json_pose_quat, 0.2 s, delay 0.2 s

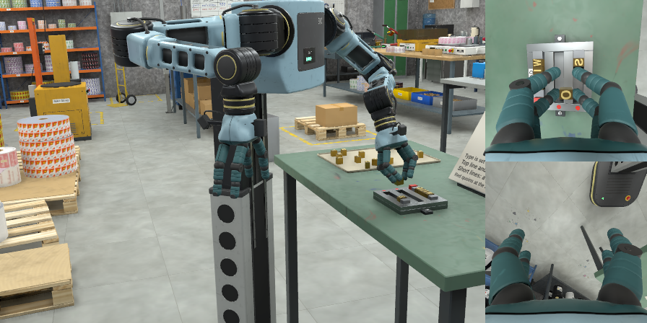R 151 -482 1071, 0 0 -100, 0 100 0, 112, tips 19 -66 131, 19 66 131, -19 66 131, -19 -66 131. L 338 90 942, 37 -24 -90, -74 -67 -12, 15, tips 19 16 131, 19 -15 131, -19 -16 131, -19 16 132. Base. Camera 627 -1361 1369, -46 85 -25, 88 46 -4
{"right": {"position": [0.151, -0.482, 1.071], "rotation": [0.001, 0.000, -1.000, 0.001], "gripper": 0.112, "thumb": [0.019, -0.066, 0.131], "index": [0.019, 0.066, 0.131], "middle": [-0.019, 0.066, 0.131], "ring": [-0.019, -0.066, 0.131]}, "left": {"position": [0.338, 0.090, 0.942], "rotation": [0.031, 0.886, -0.407, 0.221], "gripper": 0.015, "thumb": [0.019, 0.016, 0.131], "index": [0.019, -0.015, 0.131], "middle": [-0.019, -0.016, 0.131], "ring": [-0.019, 0.016, 0.132]}, "base": [0.000, 0.000, 0.000]}

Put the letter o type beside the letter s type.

{"right": {"position": [0.151, -0.482, 1.070]}, "left": {"position": [0.341, 0.050, 0.936], "rotation": [0.031, 0.886, -0.406, 0.224], "thumb": [0.019, 0.015, 0.131], "index": [0.019, -0.016, 0.131], "middle": [-0.019, -0.006, 0.127], "ring": [-0.019, 0.006, 0.128]}}
